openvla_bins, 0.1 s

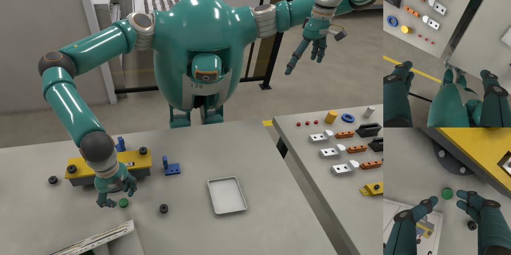R -209 204 714, 1 69 72, 67 -54 51, 35, tips 0 -26 146, 12 26 146, -12 26 147. L 362 -209 782, -2 72 70, -81 40 -43, 126, tips 0 75 145, 12 -74 147, -12 -74 147. Base. Camera 1548, 2 -71 -70

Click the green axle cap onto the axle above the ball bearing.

128 133 132 128 128 128 72 128 128 128 128 128 128 128 128 128 128 128 128 128 128 128 255 128 128 128 128 128 128 128 128 128 128 128 128
